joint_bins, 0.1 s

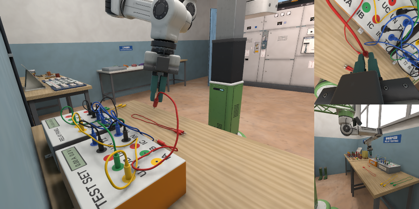R joints 1 93 -109 108 77 -78 49, 752 343 205, 19 -6 -98, 85 -49 20, 12. Torso joints 567. Base. Camera 1010 742 335, -52 -80 -31, -83 56 -6

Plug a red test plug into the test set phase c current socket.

136 127 132 132 114 135 140 0 128 128 128 128
